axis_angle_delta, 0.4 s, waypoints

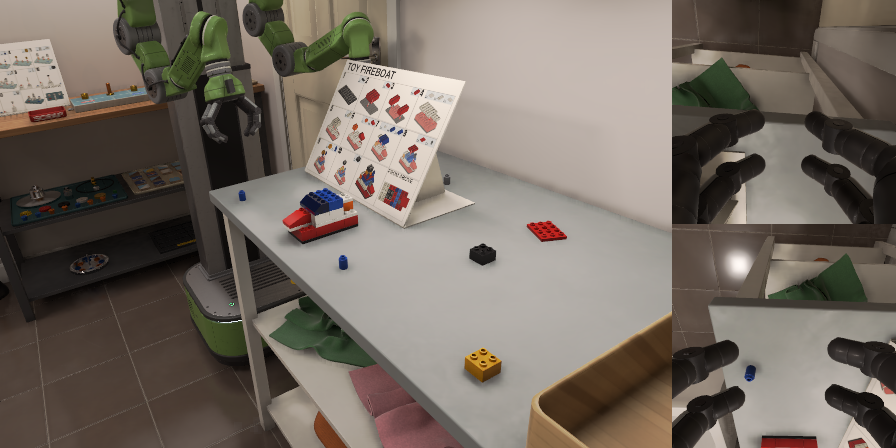R 442 -117 116, 26 2 -97, -7 100 0, 58, tips 18 -37 138, 18 37 137, -18 37 137, -18 -37 137. L 429 272 70, 9 0 -100, -6 100 -1, 27, tips 18 22 147, 18 -22 146, -18 -22 146, -18 22 147. Base. Camera 1650 -514 469, -79 43 -44, 51 86 -7

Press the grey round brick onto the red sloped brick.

right position: 0.1 0.0 0.0; gripper: 5.8; thumb: 0.0 0.1 -0.1; index: 0.0 0.0 0.0; middle: 0.0 0.0 0.0; ring: 0.0 0.0 0.0
left position: 8.1 2.4 -0.3; rotation: 0.00 -0.07 -1.00 25.8; gripper: 2.8; thumb: 0.0 0.0 0.0; index: 0.0 0.0 0.0; middle: 0.0 0.0 0.0; ring: 0.0 0.1 0.0
base: 0.0 0.0 0.0
